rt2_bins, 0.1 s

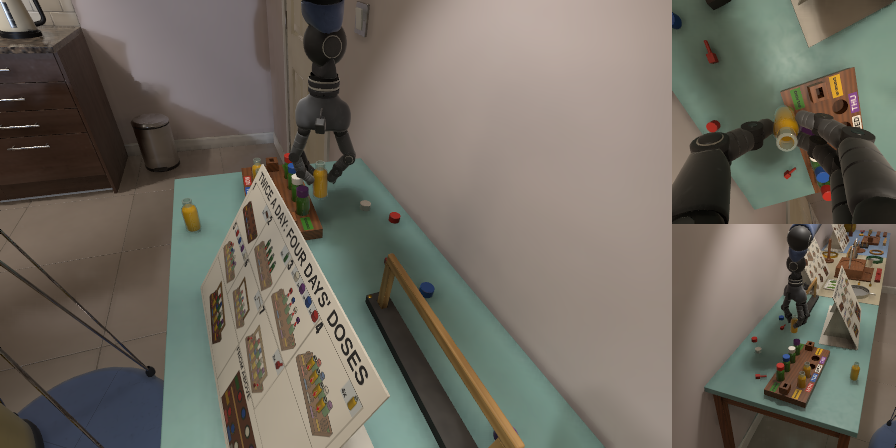R 729 -161 169, 1 0 -100, -72 69 -1, 25, tips 0 -24 176, 15 24 178, -15 22 177. Camera 337 -680 543, 51 59 -62, 79 -62 6

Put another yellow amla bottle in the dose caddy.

0 119 143 131 128 128 128 238 128 128 128 128 128 128 128 128 128
